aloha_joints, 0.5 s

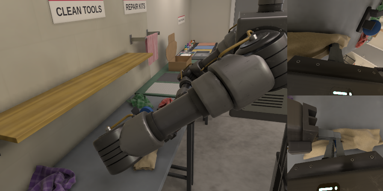R joints 50 17 -102 110 -14 -87 -71, 451 -16 54, 70 11 -71, 16 -99 0, 8. L joints 59 25 -101 91 -20 -6 -33, 479 -18 36, 12 -74 -67, 10 -66 75, 0. Torso joints 886. Base. Camera 128 759 637, 38 -84 -38, -92 -38 -8
[1.034, 0.435, -1.769, 1.591, -0.342, -0.108, -0.568, 0.00, 0.874, 0.289, -1.777, 1.924, -0.240, -1.510, -1.240, 0.07, 0.886, 0.000, 0.000, 0.000]

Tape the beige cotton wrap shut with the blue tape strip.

[1.028, 0.431, -1.772, 1.584, -0.342, -0.109, -0.571, 0.00, 0.873, 0.290, -1.774, 1.924, -0.241, -1.510, -1.241, 0.08, 0.885, 0.000, 0.000, 0.000]
